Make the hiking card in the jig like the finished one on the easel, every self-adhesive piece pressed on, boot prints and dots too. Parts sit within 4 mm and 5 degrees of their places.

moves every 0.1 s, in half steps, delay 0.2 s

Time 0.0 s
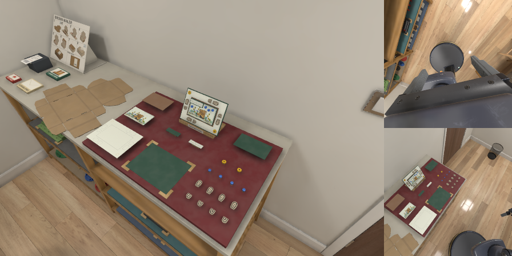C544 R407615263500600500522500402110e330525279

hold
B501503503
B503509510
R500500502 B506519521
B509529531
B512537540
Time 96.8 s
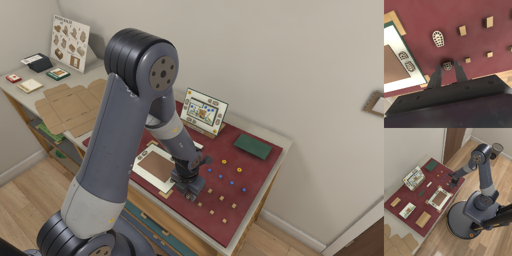C544 R497684354500600500581500441031e481545335

hold
hold
hold
R500490500500500500495
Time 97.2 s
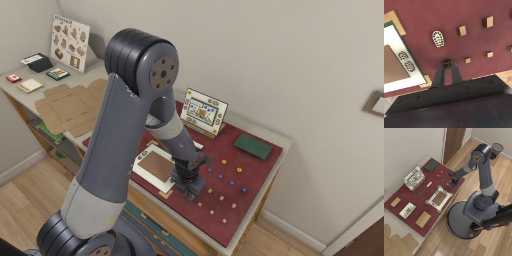C544 R497684354500600500581500441017e481545335

R496480502500496500500
R479476511500480500500
R456476523500458500500
R431482539500432500500
R414490550500414500500
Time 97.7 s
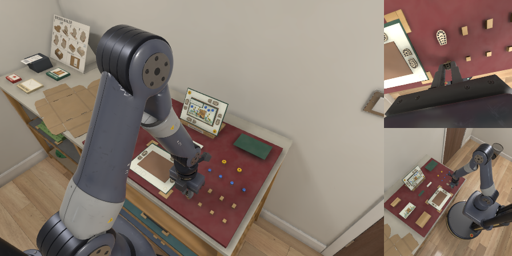C544 R495681355500600500584500446017e478542334

R404496553500406500500
R404496555500404502500
R406498556500404502500
R406500554502404502500
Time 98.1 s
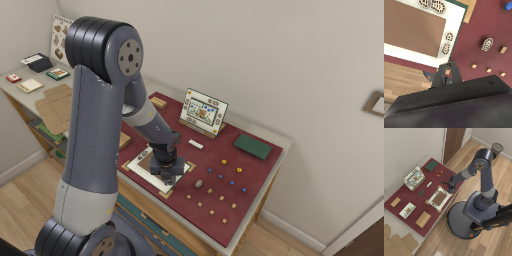C544 R477678365501600500600499505017e465541339

R417506546502418502500
R431512537500432500500
R460518523500460500500
R487518509502486502500
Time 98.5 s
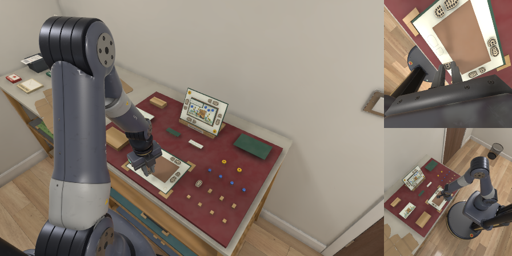C544 R457679377500600500574500568017e452542345

R500512500502496502500
hold
hold
hold
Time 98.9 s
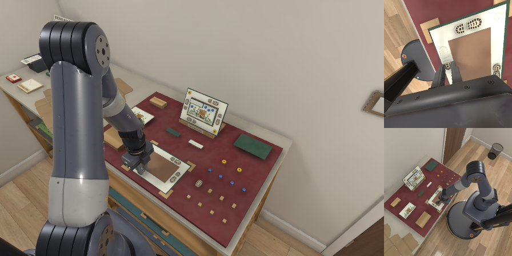C544 R452682380500600500559500580017e449545349

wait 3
R500504500
R498508500
R498510500
R500510498
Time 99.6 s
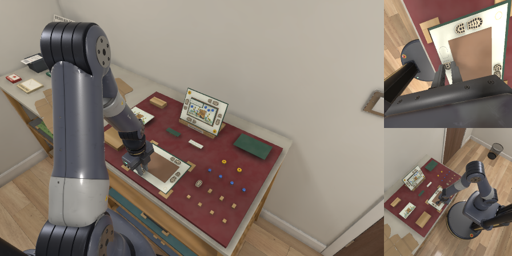C544 R452683380500600500559500580017e449545349

R502508498
hold
hold
R500500498500500500510
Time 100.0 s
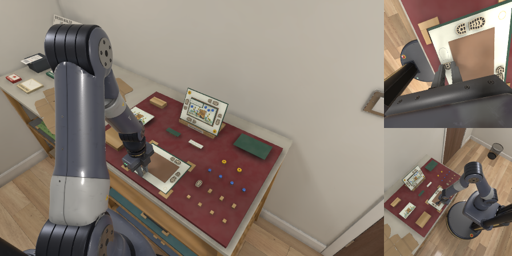C544 R452685380500600500559500580017e449547351

R500500498500500500506
hold
hold
hold
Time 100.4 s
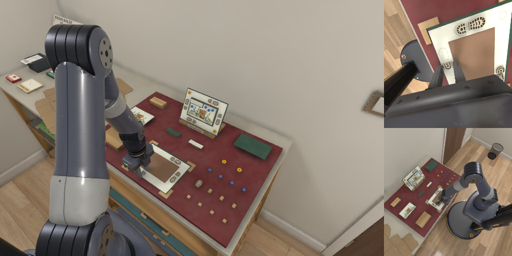C544 R452685380500600500559500580023e449547352

hold
R500492498
R500488496
R497488492
R493492487
R491498485
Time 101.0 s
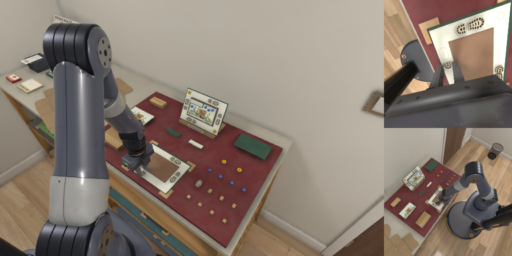C544 R452684380500600500559500580023e449546350

R491504485
R495506490
R498508496
R500508498
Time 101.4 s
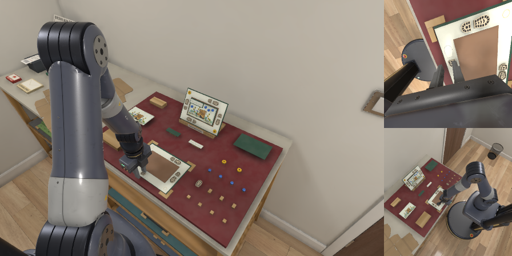C544 R450684378500600500559500580023e448545349

R500508498
hold
hold
hold
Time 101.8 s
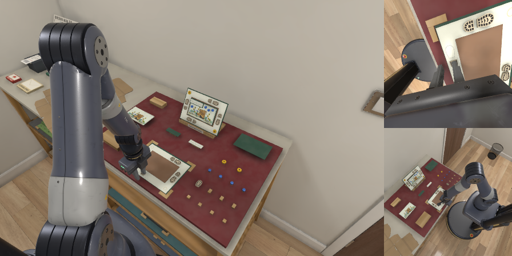C544 R450685377500600500560500580023e448546350

R500494498
R502482498
R504476498
R510476497500508500500
R539480491500532500500
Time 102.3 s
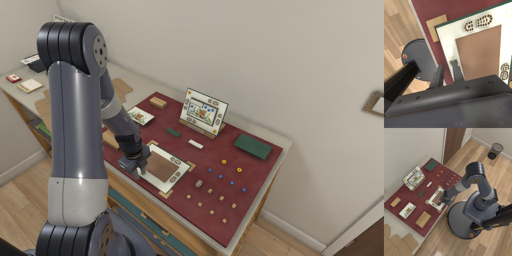C544 R450683377500600500559500580023e448545349

R569482487500554500509
R593486483500574500500
R608492480500586500500
R614494478500590500500
